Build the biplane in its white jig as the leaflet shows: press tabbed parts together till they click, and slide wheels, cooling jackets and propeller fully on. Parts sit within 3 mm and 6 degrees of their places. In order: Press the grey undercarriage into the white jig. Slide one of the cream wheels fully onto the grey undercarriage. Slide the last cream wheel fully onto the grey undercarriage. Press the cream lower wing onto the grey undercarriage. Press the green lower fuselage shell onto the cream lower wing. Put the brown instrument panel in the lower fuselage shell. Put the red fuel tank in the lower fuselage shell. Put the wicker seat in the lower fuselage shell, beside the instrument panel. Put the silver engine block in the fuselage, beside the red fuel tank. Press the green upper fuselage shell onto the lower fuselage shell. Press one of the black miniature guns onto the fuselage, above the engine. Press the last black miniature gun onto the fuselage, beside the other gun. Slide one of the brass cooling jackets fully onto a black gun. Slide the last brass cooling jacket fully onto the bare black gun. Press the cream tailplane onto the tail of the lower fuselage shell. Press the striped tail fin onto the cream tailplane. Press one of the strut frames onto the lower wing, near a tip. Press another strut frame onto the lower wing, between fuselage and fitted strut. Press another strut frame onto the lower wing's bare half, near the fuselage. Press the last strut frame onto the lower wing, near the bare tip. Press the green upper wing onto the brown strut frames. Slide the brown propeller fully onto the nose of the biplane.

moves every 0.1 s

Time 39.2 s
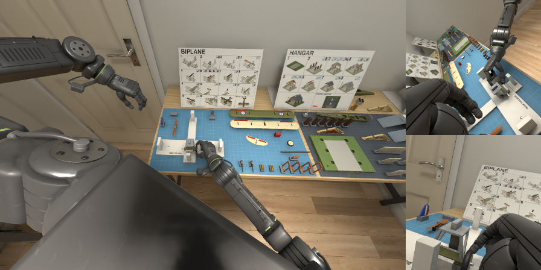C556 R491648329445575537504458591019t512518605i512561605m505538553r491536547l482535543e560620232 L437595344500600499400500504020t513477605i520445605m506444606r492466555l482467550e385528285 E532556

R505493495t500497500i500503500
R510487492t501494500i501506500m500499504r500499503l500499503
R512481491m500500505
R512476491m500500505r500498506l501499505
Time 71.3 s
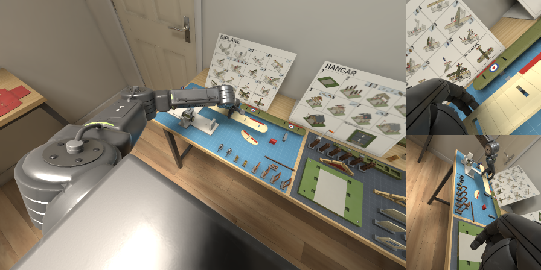C556 R625596224500600500454500589027t512512605i513567605m505537562r491534555l482533550e593543148 L531635373501600502447502415049t513493605i520431605m505431605r491465547l482464543e447581333 E532556

L442491511
L442492511
L442492511
L442492512
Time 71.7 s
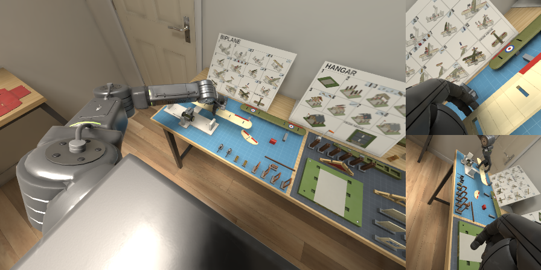C556 R625596224500600500454500589027t512512605i513567605m505537562r491534555l482533550e593543148 L513632377501600502447502415049t513493605i520431605m505431605r491465547l482464543e431577331 E532556

L442491512e458478490
L443491511
L443491511500500499500
L444492511
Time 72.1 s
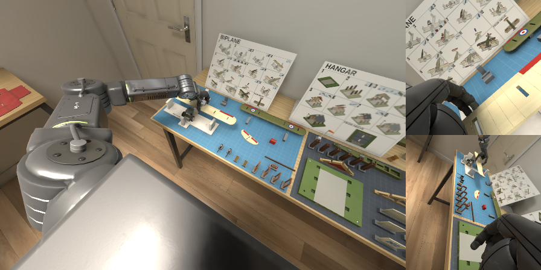C556 R625596224500600500454500589027t512512605i513567605m505537562r491534555l482533550e593543148 L495629380501600502447502415049t513493605i520431605m505431605r491465547l482464543e418570327 E532556

L448494510
L454498509
L467505506
L480511503
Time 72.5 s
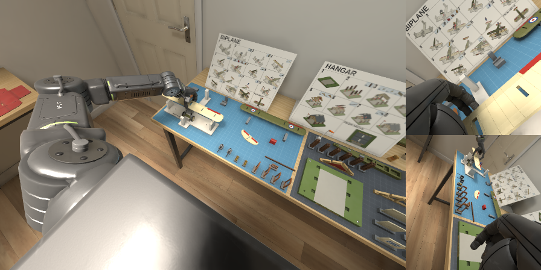C556 R626595224500600500454500589027t512512605i513567605m505537562r491534555l482533550e593543148 L482629383502600501447502415049t513493605i520431605m505431605r491465547l482464543e409565322 E532556

L491511501
hold
hold
hold
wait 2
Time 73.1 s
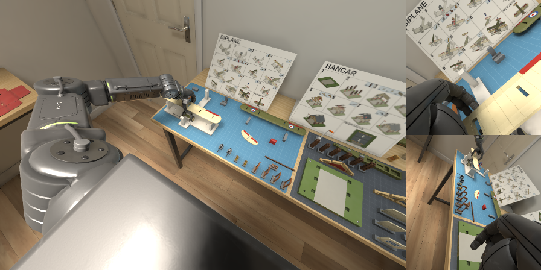C556 R626595224500600500454500589027t512512605i513567605m505537562r491534555l482533550e593543148 L480632384502600501447502415049t513493605i520431605m505431605r491465547l482464543e408565322 E532556

hold
L500499499
L501499499
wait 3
L499503499
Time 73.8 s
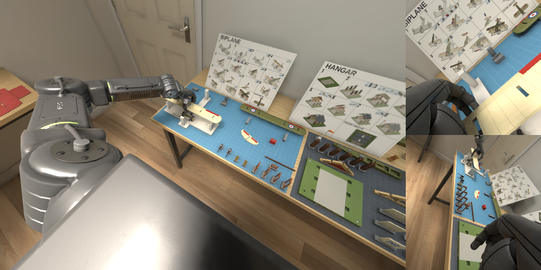C556 R626595224500600500454500589027t512512605i513567605m505537562r491534555l482533550e593543148 L480632383502600501447502415049t513493605i520431605m505431605r491465547l482464543e408565322 E532556

L499507499500499500500
L498510499
L499510499
L499507499
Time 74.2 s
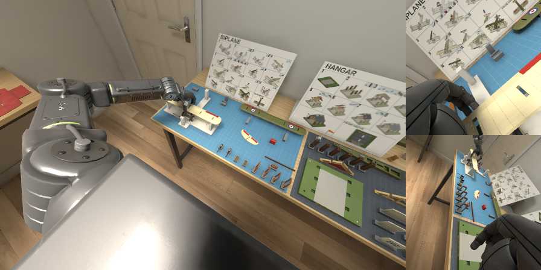C556 R626595224500600500454500589027t512512605i513567605m505537562r491534555l482533550e593543148 L480635383501600501448502415049t513493605i520431605m505431605r491465547l482464543e409567322 E532556

hold
hold
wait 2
L499499500501500499500
L499500500
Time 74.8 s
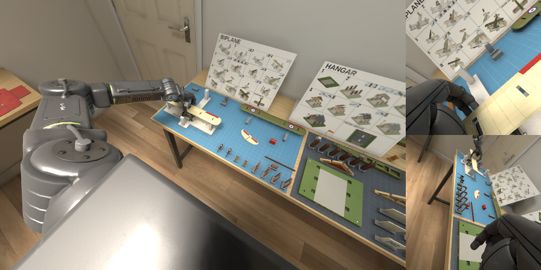C556 R626595224500600500454500589027t512512605i513567605m505537562r491534555l482533550e593543148 L480636383502600501448502415049t513493605i520431605m505431605r491465547l482464543e409567322 E532556

hold
hold
L499501499
L499502499
